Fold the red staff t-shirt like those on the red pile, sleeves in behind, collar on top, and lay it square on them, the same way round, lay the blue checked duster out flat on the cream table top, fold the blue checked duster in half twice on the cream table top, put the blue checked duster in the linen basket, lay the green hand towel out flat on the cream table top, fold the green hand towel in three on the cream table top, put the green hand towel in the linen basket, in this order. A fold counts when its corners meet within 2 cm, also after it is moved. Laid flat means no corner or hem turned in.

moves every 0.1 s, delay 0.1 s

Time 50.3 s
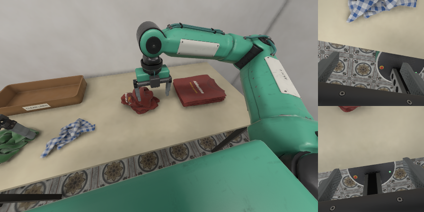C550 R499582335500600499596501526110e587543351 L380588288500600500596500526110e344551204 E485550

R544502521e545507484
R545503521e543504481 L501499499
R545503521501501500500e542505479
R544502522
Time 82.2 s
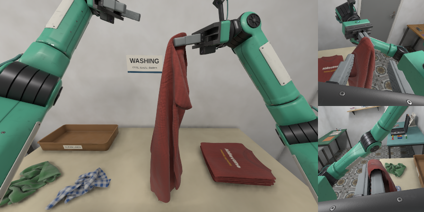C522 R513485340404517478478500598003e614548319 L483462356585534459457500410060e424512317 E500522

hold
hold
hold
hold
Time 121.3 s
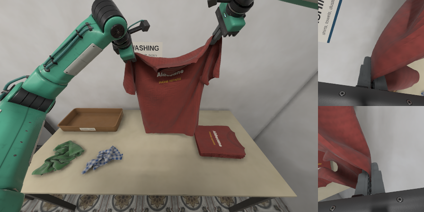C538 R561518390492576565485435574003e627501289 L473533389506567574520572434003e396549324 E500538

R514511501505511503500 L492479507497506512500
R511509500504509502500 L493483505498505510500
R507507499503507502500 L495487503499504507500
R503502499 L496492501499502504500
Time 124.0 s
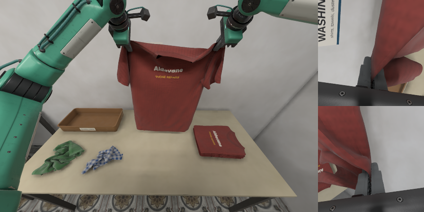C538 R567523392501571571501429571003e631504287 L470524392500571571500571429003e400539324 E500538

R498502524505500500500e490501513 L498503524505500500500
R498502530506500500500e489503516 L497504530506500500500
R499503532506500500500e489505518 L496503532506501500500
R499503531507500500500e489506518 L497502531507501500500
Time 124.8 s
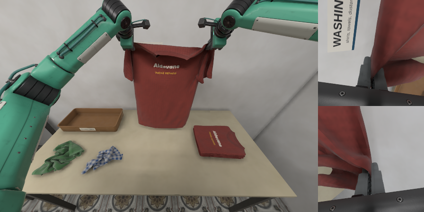C538 R566526416500559580500420559003e623506298 L469527416500559581499581441003e403543327 E500538

R498503532507501500500e484509520 L497502531507500500500
R499503531507501500500e484510520 L498504531507500500500
R499503530507500500500e484511519 L498505530507500500500
R499505529507500500500e483512519 L498505529507500500500
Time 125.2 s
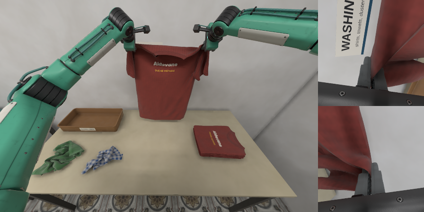C538 R566529430501552586501414552003e618510305 L468529431500551586500586449003e407545328 E500538

R500507529507500500500e483514520 L498506529507500500500
R500507529507500500500e482514520 L498507529507500500500
R500509529506500500500 L499509528506500500500
R500510528506500499500 L500511528506500500500
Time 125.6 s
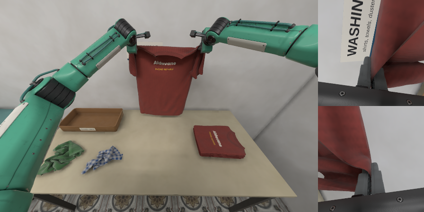C538 R566532444500543590501410543003e611514312 L467532445500543590500590457003e412548330 E500538

R500510528507500499500 L499511528507500500500
R500510528507500500500 L499511528507500500500
R500510527507500500500 L500511527507500500500
R500510527507501500500e472521520 L499511527506500500500
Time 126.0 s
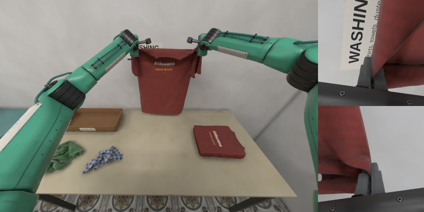C538 R566536456500536593500407536003e604521319 L467536456500536593500593464003e419551332 E500538

R500510525506501500500e470521519 L499510526506500500500
R500509523506500500500e470523519 L499508523506500500500
R500507518505500500500 L499506517505500500500
R500504511504500499500 L500504511504500500500
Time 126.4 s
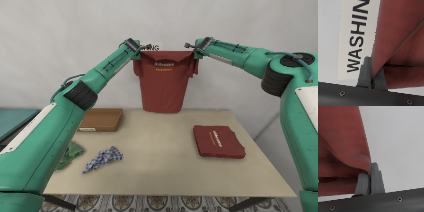C538 R566542469500527596501404527003e594529326 L467542470500527596499596473003e430552334 E500538

R500501503
R500499498 L499499497
hold
hold
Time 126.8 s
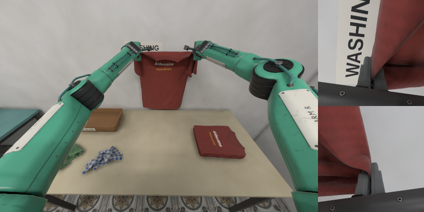C538 R566544473500524597500403524003e590533328 L467544474500524597499597476003e435552334 E500538

L499499497
hold
R499500496
hold
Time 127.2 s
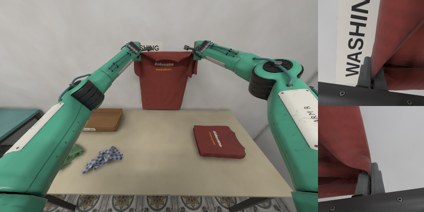C538 R566544474500524597500403524003e590533328 L467544474500524597499597476003e435552334 E500538

R499499494
hold
hold
hold
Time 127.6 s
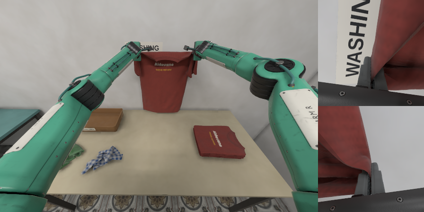C538 R566544473500524597500403524003e590532328 L467544474500524597499597476003e435552334 E500538

R499506493 L499506492
R499513487499500500500 L499513487499500500500
R499519482498500500500 L498520483498500500500
R499523478498500500500 L499523479498500500500
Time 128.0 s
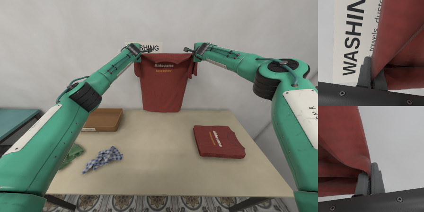C538 R566547471501525597500403525003e594532327 L467547472500525597499597475003e431555334 E500538

R499526476498500500500 L500525476498500500500
R499526475497500500500 L500525476498500500500e478517495
R499526475497500500500 L499525476497500500500
R499525475497500500500 L499524475497500500500
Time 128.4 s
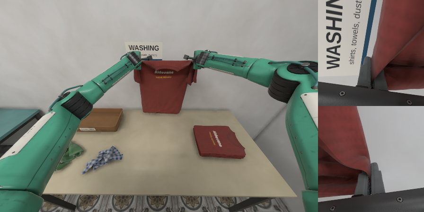C538 R566558462501528596500404528003e605533323 L467558463500528596499596472003e419564332 E500538

R499524475497500500500e514506494 L500524475497500500500
R500523474e514506494 L499523475497500500500
R500523474498500500500 L499523474
R499523474497500500500 L499523474498500500500
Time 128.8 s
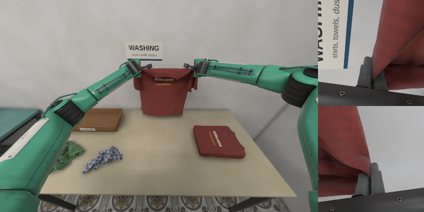C538 R565567453501532595500405532003e613535319 L467567454500532595500595468003e409571329 E500538

R499522474497500500500 L499523474497500500500
R499523475497500500500 L499522475497500500500
R499524475497500500500 L500523475497501500500
R500524475497500500500 L500523475497500500500
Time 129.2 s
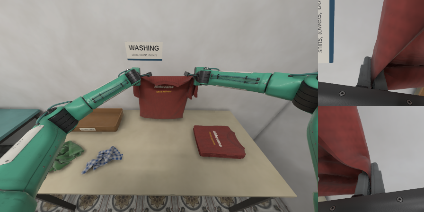C538 R565579441500536593500407536003e621538316 L467579442500536593499593464003e402577326 E500538

R500523474497500500500e509507495 L499523474497500500500e489511492
R499522474497500500500e507506496 L499523474497500500500e489510492
R499522474e507508496 L499522474498500500500e490511492
R498523474498500500500 L499524474497500500500
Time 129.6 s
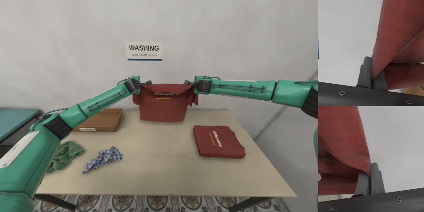C538 R566589431501540592500408540003e626541313 L467589432500540592499592460003e396582322 E500538

R499524475497500500500 L499524475497500500500
R500523475497500500500 L500523475497500500500
R500523475497500500500 L500523475498500500500
R500523474497500500500 L499523474497500500500
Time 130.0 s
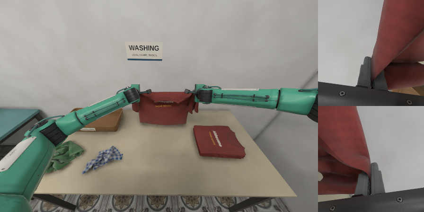C538 R565600420500543590500410543003e631545310 L467600421500543590499590457003e391588317 E500538

R499523474497500500500 L499523474497500500500
R499523474497501500500e505508497 L499523475497500500500
R499523475497501500500e502508499 L500523475497500500500
R500523475497500500500e504509497 L499523475497500500500
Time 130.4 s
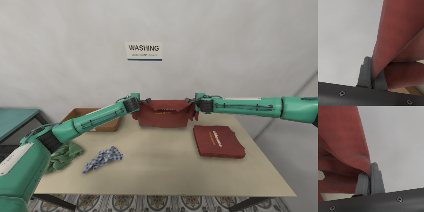C538 R565610409501547588501412547003e634550308 L467610411500547588499588453003e387593313 E500538

R499524474497500500500e504510497 L499524474497500500500
R499523474498500500500 L500522474498500500500
R499523474498500500500 L500522474497500500500e495508491
R500522474497500500500 L499522474497500500500e495507491
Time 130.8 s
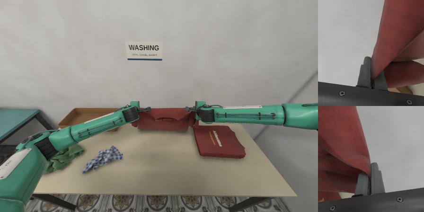C538 R565620399501551586501414551003e637553306 L467620400500550586500586450003e384598309 E500538

R499522474497500500500 L499523474497500500500e495509490
R499522473497500500500 L500523473497500500500e496511490
R500521473497500500500 L499521473497500500500e496510490
R500522473497500500500 L499522472497500500500e496509490
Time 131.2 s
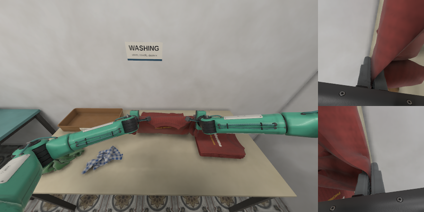C538 R565631388501554584501416554003e639558304 L467631389500554584500584446003e382602304 E500538

R499521473497500500500 L500521472497500500500
R499521472497500500500 L500521473497500500500
R499521472497500500500 L499521473497500500500
R499521473497500500500 L499521472497500500500
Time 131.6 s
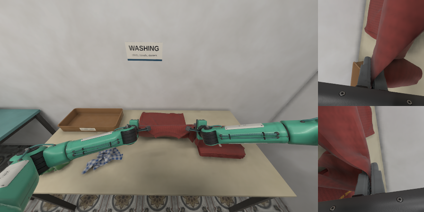C538 R565639378500557582501418557003e641563302 L467639379500557582500582443003e379607299 E500538

R500521473497500499500 L499521472497500500500
R500521472497500500500e499510499 L500521472497500500500
R499521472497500500500 L500521473496500500500
R499521472497500500500 L500521472496500500500
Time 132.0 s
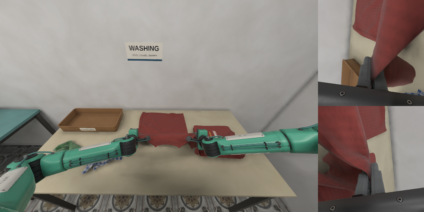C538 R565649366501561579500421561003e642568300 L466649368500561579500579439003e378611294 E500538

R499521472496500500500e504521491 L499521472497500500500
R500520472497500500500e505522489 L499520472497500500500e498508491
R500520471497500500500 L500520471497500500500e498507491
R500519471497500500500 L500519471497500500500e499508490
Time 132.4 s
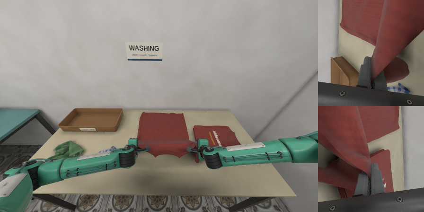C538 R565659353501565576501424565003e644576297 L466659354500565576500576435003e377615289 E500538

R499517471 L499518471e499508488
R499517470498500500500 L499517470498500500500e498508488
R499516469498500500500e503516491 L499516469
R499515469498500500500e504521485 L500515469498500500500
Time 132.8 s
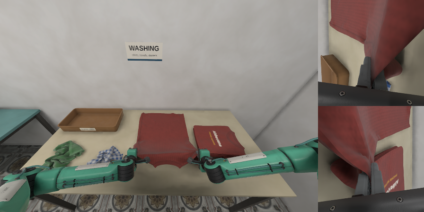C538 R565667341500567574501426567003e644581295 L466667342500568574500574432003e376618284 E500538

R500514469e504520485 L500514468498500500500
R500514469499500500500 L500513469498500500500
R500513470498500499500 L499514470
R499512473 L499512473499500500500
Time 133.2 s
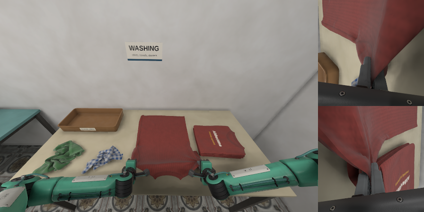C538 R565674328500569572501428569003e645590289 L466674329500569572500572431003e375622278 E500538

R499510479499500500500 L499510478499500500500
R500507484 L500507484499500500500
R500503491499500500500 L500504491
Re501502496
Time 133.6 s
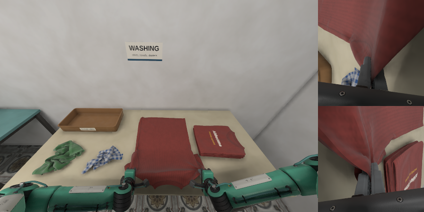C538 R565678319501570571501429570003e645594287 L466678320500570571500571430003e375625274 E500538

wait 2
R500499499
hold
R500499500
R501499501 L500499500
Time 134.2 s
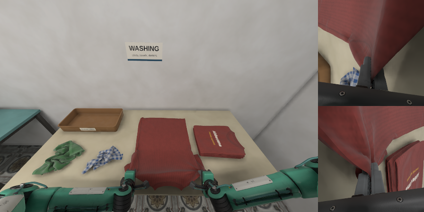C538 R565679318501571571501429571003e646595285 L466679319500571571500571429003e375625273 E500538

hold
hold
hold
E500505
R499499499 E500524
